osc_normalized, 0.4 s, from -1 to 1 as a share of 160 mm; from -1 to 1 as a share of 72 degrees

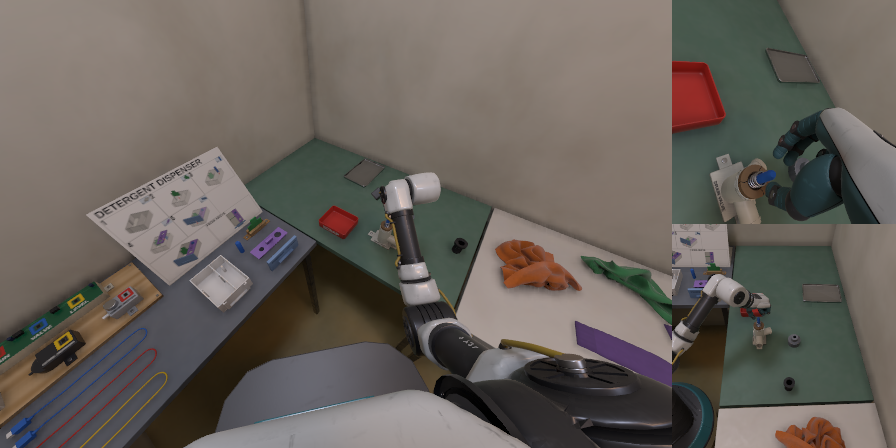R 546 -287 162, 0 0 -100, 100 -9 0, 25, tips 15 27 124, 23 67 125, 7 67 125, -10 40 66, -21 39 60. Base. Camera 70 -17 719, 63 -11 -77, -17 -98 0

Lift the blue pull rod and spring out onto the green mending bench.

[0.007, -0.002, -0.140, 0.000, 0.000, 0.000, 0.68, -0.006, 0.009, 0.007, 0.000, -0.016, 0.004, 0.000, -0.024, 0.006, 0.002, 0.001, 0.000, -0.002, 0.000, 0.006, 0.000, 0.000, 0.000]
